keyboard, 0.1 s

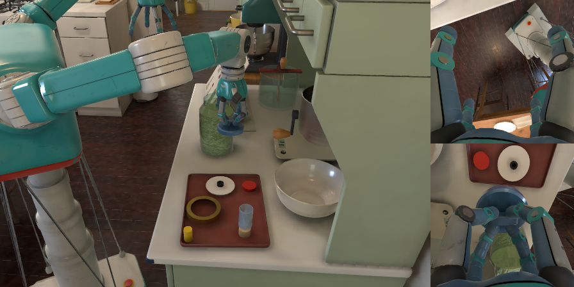R 44 463 836, 0 100 -1, -76 0 65, 17, tips 0 -15 122, 15 0 122, 0 15 122, -15 0 122. L -198 299 1140, 0 100 0, 43 0 -90, 126, tips 0 73 123, 73 0 123, 0 -73 123, -73 0 123. Base. Camera 1530, 0 54 84, 100 0 0

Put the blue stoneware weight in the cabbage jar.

R> a3 r10 w20 x15
